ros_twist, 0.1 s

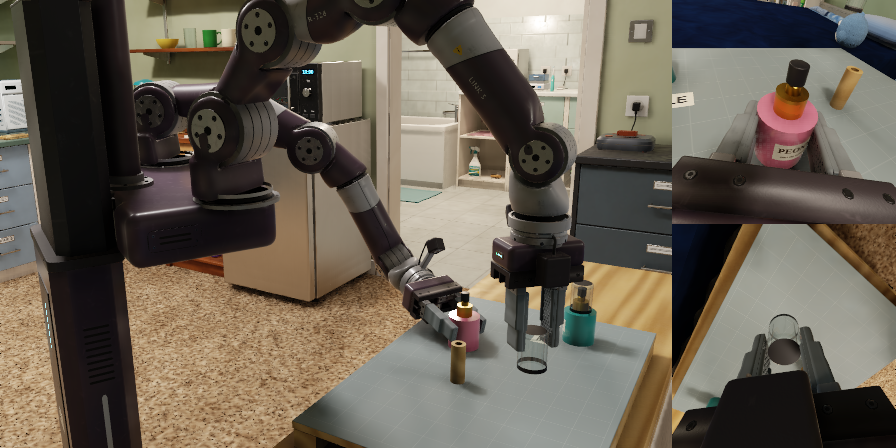R 282 -577 850, 0 -1 -100, -95 30 -1, 34. L 407 -318 734, -3 -97 -24, -100 4 -1, 50. Base. Camera -283 -1084 1189, 48 84 -26, 86 -50 -2

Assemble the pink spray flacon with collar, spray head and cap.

right_twist: {linear: {x: 0.105, y: 0.217, z: 0.005}, angular: {x: 0.03, y: 0.05, z: -0.09}}
right_gripper: {position: 0.000}
left_twist: {linear: {x: 0.000, y: 0.000, z: 0.000}, angular: {x: 0.00, y: 0.00, z: 0.00}}
left_gripper: {position: 0.042}
cmd_vel: {linear: {x: 0.000, y: 0.000}, angular: {z: 0.00}}
